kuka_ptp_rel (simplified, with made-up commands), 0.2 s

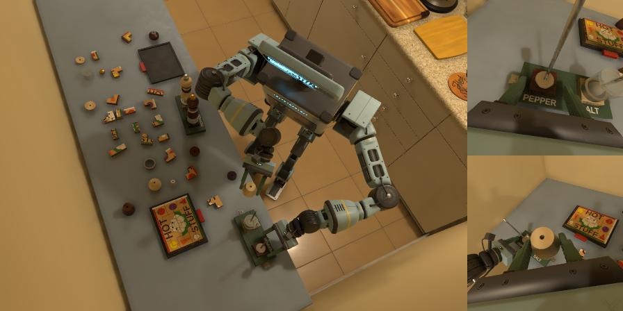R joints 138 9 -93 96 -118 75 79, 578 68 271, 75 19 -64, 25 -97 0, 53. L joints 103 55 -89 98 -117 32 25, 651 236 48, 67 -40 -63, -51 -86 1, 73. Torso joints 409. Base. Camera 1072 184 1514, -41 -17 -90, -57 81 10

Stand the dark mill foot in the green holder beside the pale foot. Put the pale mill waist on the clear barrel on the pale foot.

R: PTP_REL {A1 0.12, A2 -0.17, A3 -0.16, A4 -0.22, A5 0.11, A6 0.39, A7 -0.09}
R: GRIP(48.5)
L: PTP_REL {A1 -1.38, A2 6.46, A3 1.77, A4 9.85, A5 -4.34, A6 2.38, A7 4.77}
L: GRIP(62.4)
